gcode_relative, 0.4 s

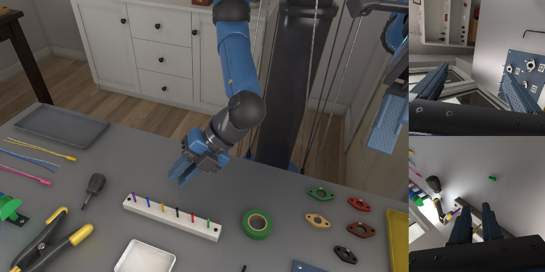R 455 -267 54, 27 -60 -75, -18 74 -65, 20. L 584 33 358, 77 -28 -58, -56 14 -81, 94. Camera 854 -123 557, -73 -15 -67, -21 98 0

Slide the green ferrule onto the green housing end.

T1 G91 G1 X-8.8 Y-1.1 Z0.4 A4.1 B-8.0 C-14.2 S20.3
